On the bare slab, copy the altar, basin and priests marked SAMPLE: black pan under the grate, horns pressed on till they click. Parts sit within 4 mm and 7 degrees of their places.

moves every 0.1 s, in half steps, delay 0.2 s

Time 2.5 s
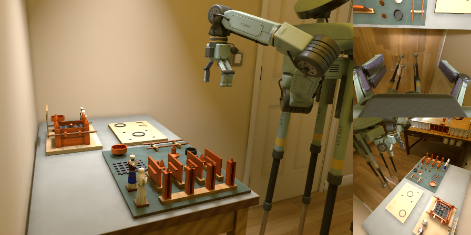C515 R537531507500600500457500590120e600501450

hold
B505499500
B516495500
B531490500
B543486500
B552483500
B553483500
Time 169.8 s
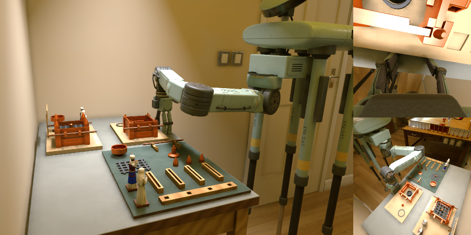C515 R486589549500600500446500584070e516538464

R503452497
R506440486500502500460e514456492
R519450453500504500460e538464465
R533468418500508500460e572468431
R541486400501510499460e592474420
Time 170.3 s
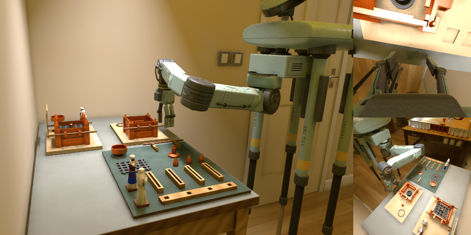C515 R488579548500600500446500584068e518531464

R545494396500510497466e598494420
R545500396499510499500e600510426
R544506397499512499500e611496435
R539512407499510499500e607496447
R533518426499506499500
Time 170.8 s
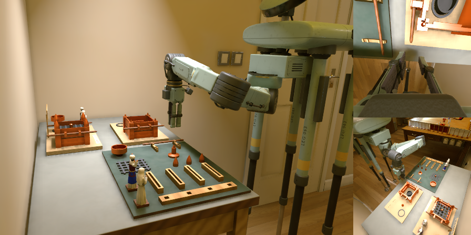C515 R499574523500600500453499588027e541528444

R520526451499504499500
R508526473499504499500
R503514492
hold
R500500500
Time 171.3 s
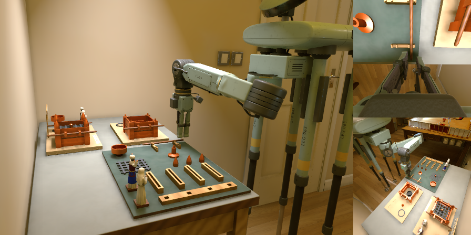C515 R506579506500600500459500591020e561531435

hold
R500502500
R500512500
R500522500
R500522500
R500516500
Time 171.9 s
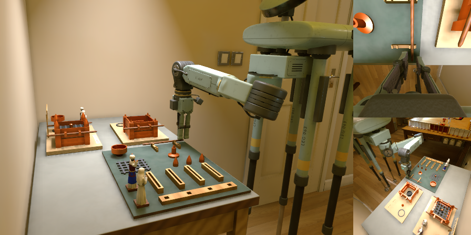C515 R507581505500600500459500591020e561532435

hold
R500502500
R500500500501500501480
hold
hold
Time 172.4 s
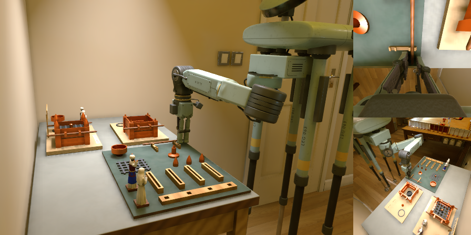C515 R506584505500600500459500591020e561534434

hold
hold
hold
hold
hold
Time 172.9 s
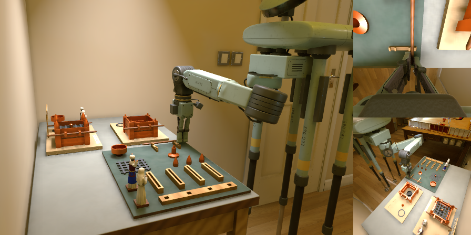C515 R507584505500600500459499591006e562534434

hold
hold
R500486500
R500470500
R500456503
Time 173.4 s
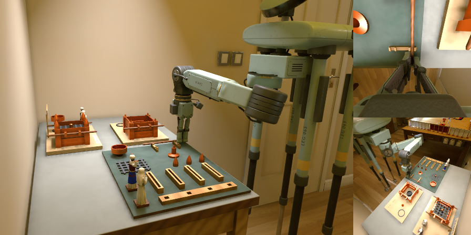C515 R507584505500600500459499591005e562534434

R500448508
R497440532
R495438562
R491448590
R492458609500502500500
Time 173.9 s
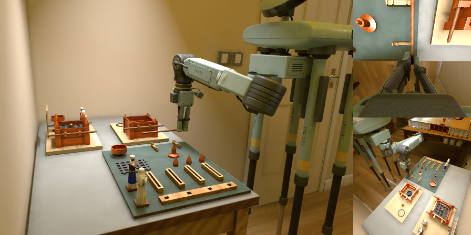C515 R506572509499600501459499591005e559527436

R493464616
R494464617503502500500
R493464616503502500500
R491470614e416480589
R493500599501502501500e424506576
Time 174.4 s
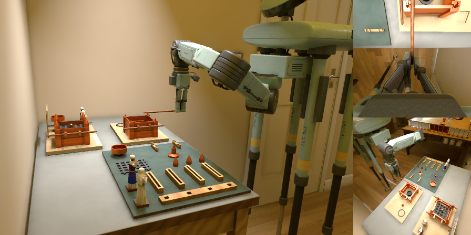C515 R504560537500600500461500592005e536512454

R494538576
R495564545
R498572521
R500564506
R500542500
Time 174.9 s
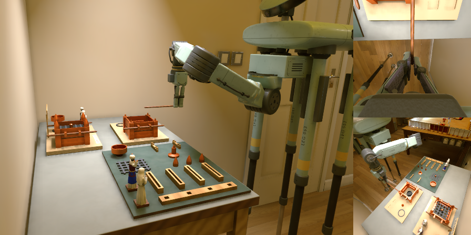C515 R502563560500600500462500592005e519511472

R500522500
R500508500
hold
hold
R496500496
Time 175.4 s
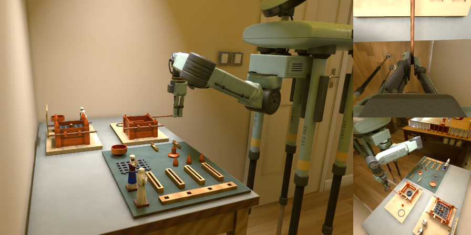C515 R502573562499600501462499592005e517515472

R493502493
R493502493500500497500
R493502495
R493500495
R492500497
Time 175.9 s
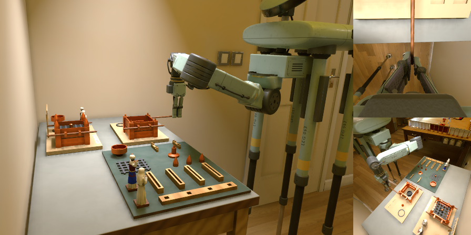C515 R501574560500600501462500592005e517516471

R492500497
R492500497
hold
hold
hold
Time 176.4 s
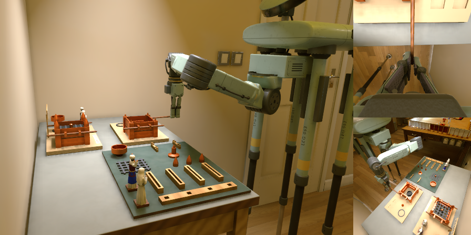C515 R499574559501600501462500592005e517517470

hold
R496500498
R489498497
R482498492
R478500491
R475500491
R475500491
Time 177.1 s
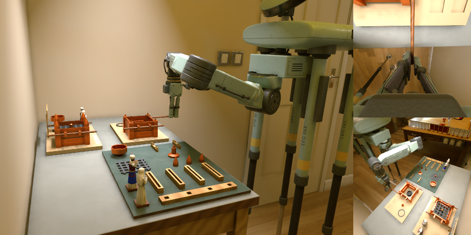C515 R497573558501600501462500592005e517517470

R476500489
R478500491
R479500492
R482500492
R483500494500500503500
